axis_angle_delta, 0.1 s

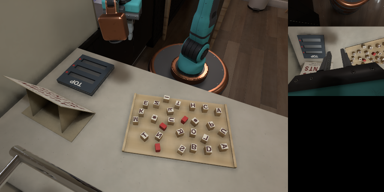R 509 -332 996, -1 0 -100, 5 100 0, 30. Camera 1045 -190 1363, -61 -8 -79, -15 99 2

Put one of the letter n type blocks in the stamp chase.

position: 4.4 4.4 -4.6; rotation: 0.10 -0.27 -0.96 1.6
